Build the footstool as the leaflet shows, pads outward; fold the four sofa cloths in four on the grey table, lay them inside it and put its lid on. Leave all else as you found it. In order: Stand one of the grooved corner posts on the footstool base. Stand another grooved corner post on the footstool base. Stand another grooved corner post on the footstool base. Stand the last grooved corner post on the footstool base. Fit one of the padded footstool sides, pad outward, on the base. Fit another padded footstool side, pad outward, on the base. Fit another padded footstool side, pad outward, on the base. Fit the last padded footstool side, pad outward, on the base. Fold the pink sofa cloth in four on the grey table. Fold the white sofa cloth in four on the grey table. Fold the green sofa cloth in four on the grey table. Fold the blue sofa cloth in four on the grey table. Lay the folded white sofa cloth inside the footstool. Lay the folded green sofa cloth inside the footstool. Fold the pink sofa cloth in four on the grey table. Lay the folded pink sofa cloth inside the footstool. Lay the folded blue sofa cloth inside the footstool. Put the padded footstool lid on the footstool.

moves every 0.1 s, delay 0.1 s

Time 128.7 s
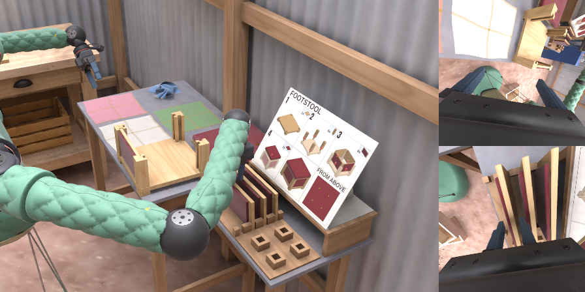C532 R510734580500600500587500549031e476684458 L372708714543576451537436433110e223681731

R499520499
R499522499
R499522499
R500516499501500500500
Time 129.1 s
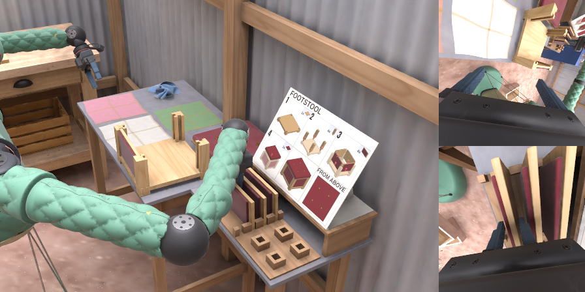C532 R510744580500600500587500549031e475687458 L372708714543576451537436433110e223681731

R500511498
R500505498
R499501499
hold
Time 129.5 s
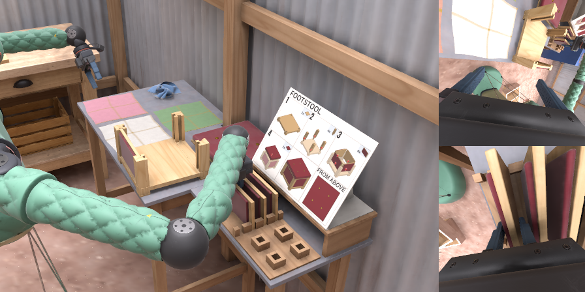C532 R510747579500600500587499549031e475689457 L372708714543576451537436433110e223681731

hold
R500498499500500500469
hold
hold
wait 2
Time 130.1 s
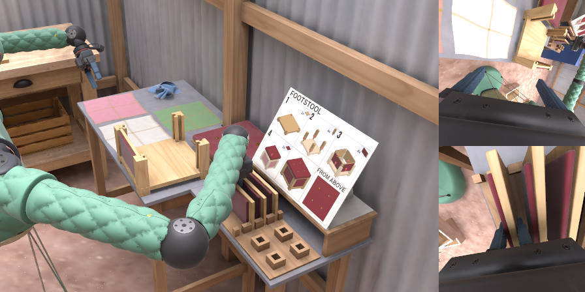C532 R510747580501600500587499549021e475689457 L372708714543576451537436433110e223681731

hold
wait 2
R499495498
R499489498
R499481499e502493504
